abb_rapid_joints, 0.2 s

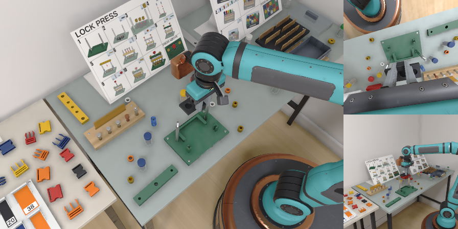R joints -4 -18 115 0 83 27, 468 28 195, 1 -1 -100, 38 92 0, 21. Camera 304 525 949, 26 -47 -84, -88 -48 0
MoveAbsJ [-4.2,-18.4,115.1,-0.4,82.9,26.7], vmax, fine, tool0;
g_MoveTo 20.9;

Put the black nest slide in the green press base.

MoveAbsJ [-8.1,-21.9,122.4,0.2,79.3,29.8], vmax, fine, tool0;
g_MoveTo 0.3;
